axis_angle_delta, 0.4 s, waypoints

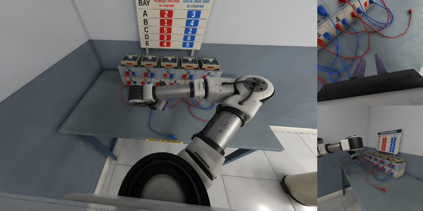R 639 2 95, 46 -51 -73, -66 -75 11, 28. Base. Head 5 50. Camera 247 7 543, 64 6 -76, 9 -100 0

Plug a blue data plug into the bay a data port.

position: -7.4 -2.0 -1.9; rotation: 0.11 0.27 -0.96 26.2
